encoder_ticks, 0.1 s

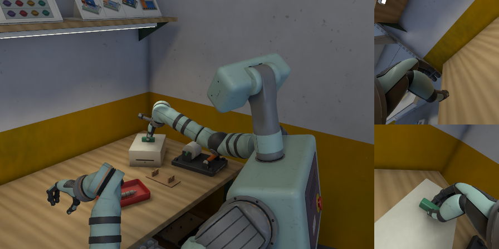R joints 62 46 -3 55 41 -91 95, 706 -509 899, 32 13 -94, 38 -92 0, 10, tips 14 29 104, 19 52 105, 4 52 104. L joints 50 26 -13 124 46 -118 73, 578 159 976, 42 0 -91, -91 -1 -42, 34, tips 13 -16 104, 18 -62 105, 4 -63 105. Torso joints 175. Base. Camera -41 738 1502, 38 -86 -35, -91 -41 1
2758,2572,2015,2678,2514,1011,3125,10,14,29,104,19,52,105,4,52,104,2612,2340,1898,3455,2567,708,2875,34,13,-16,104,18,-62,105,4,-63,105,175,0,0,2048

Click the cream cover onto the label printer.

2758,2572,2015,2679,2515,1009,3125,0,17,57,89,17,38,99,4,38,96,2611,2340,1898,3455,2567,708,2875,34,13,-16,104,18,-62,105,4,-62,106,175,0,0,2048
